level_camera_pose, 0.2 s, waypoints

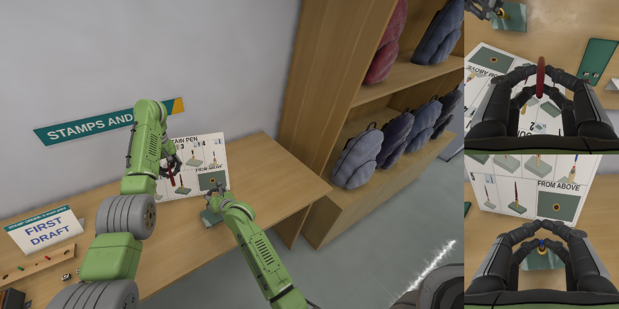R -76 655 496, -39 55 74, 89 0 46, 0, tips 18 -6 146, 18 7 146, -18 9 146, -18 -10 146. L -245 541 521, 0 100 0, -83 0 -56, 8, tips 18 11 146, 18 -14 146, -18 -6 146, -18 4 146. Base. Camera 803, 0 66 75, 100 0 0
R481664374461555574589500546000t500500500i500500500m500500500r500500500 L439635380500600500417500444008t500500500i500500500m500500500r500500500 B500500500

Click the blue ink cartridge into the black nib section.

R481666374t500502499i500496498m500496499r500504498 L439635380500600500417500444000t500489495i500516494m500517491r500482491 B500501500
